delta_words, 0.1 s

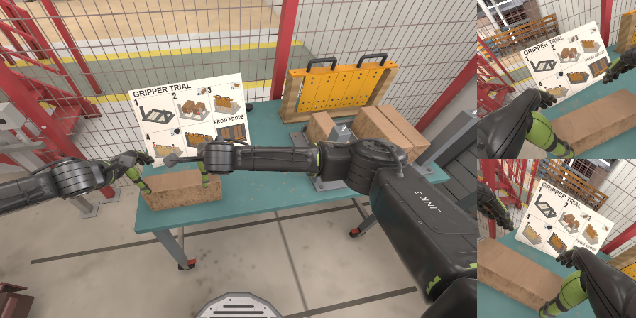R -108 520 394, -18 98 4, -19 -8 98, 93, tips 15 -7 124, 21 101 125, 4 101 125, -12 101 121, -28 100 105. L -270 516 369, 32 94 14, 19 8 -98, 92, tips 15 7 124, 21 -101 125, 4 -100 125, -12 -101 121, -27 -99 105. Base. Head 0 50. Camera 680, 0 77 64, 100 0 0

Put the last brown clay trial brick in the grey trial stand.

R right 2 down 26 away 3 ccw 1 close 1t500500500i500500500m500500500r500500500l500500500 L right 5 down 25 near 1 close 1t500500500i500500500m500500500r500500500l500498500 B500500500
